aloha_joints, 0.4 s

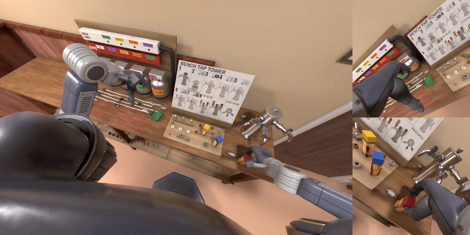R joints 79 85 -142 117 2 -35 91, 365 -284 874, 0 0 -100, 100 7 0, 28, tips 16 24 124, 24 67 125, 6 67 125, -10 43 56, -22 42 51. L joints 74 58 -50 130 60 -108 27, 382 295 1131, 0 0 -100, -100 0 0, 96, tips 15 12 123, 21 -106 124, 4 -106 125, -13 -107 122, -28 -104 102. Torso joints 660. Base. Camera 98 23 1507, 50 18 -85, 33 -94 0
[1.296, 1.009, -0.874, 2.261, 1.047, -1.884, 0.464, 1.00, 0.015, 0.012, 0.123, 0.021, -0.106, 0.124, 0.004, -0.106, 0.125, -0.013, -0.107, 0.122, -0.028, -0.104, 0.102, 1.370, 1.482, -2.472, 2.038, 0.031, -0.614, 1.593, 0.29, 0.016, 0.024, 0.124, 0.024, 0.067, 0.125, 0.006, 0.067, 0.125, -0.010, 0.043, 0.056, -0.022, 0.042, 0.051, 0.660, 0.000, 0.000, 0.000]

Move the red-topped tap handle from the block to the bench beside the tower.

[1.295, 1.009, -0.874, 2.261, 1.046, -1.883, 0.464, 1.00, 0.015, 0.012, 0.123, 0.021, -0.106, 0.124, 0.004, -0.106, 0.125, -0.013, -0.107, 0.122, -0.028, -0.104, 0.102, 1.371, 1.481, -2.472, 2.038, 0.031, -0.614, 1.593, 0.46, 0.016, 0.014, 0.124, 0.024, 0.078, 0.125, 0.006, 0.078, 0.125, -0.010, 0.041, 0.058, -0.022, 0.041, 0.053, 0.660, 0.000, 0.000, 0.000]
